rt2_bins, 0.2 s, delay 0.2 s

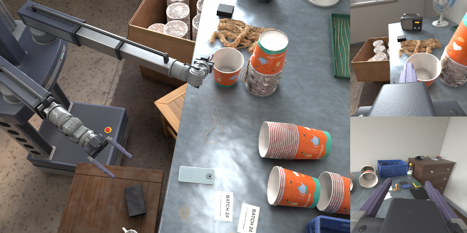R 621 -475 1122, 88 -47 -10, -47 -88 0, 80. L 866 134 1036, 15 87 -47, 99 -17 0, 0. Camera 950 -836 2199, -14 47 -87, 98 18 -6

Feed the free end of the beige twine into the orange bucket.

0 128 128 128 128 128 128 0 128 128 128 128 128 128 255
